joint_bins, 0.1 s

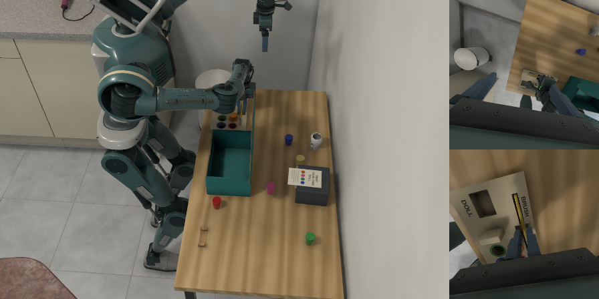R joints 76 -13 -105 67 82 -74 -5, 394 140 45, -1 0 -100, 100 -5 -1, 12. L joints 101 50 -90 95 98 -98 46, 481 253 297, 0 0 -100, 0 -100 0, 110. Torso joints 422. Base. Camera 407 -1286 1346, -4 67 -74, 100 3 -3

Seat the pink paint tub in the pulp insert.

131 129 130 130 129 126 127 27 128 128 128 128 128 128 128 255 128 128 128 128
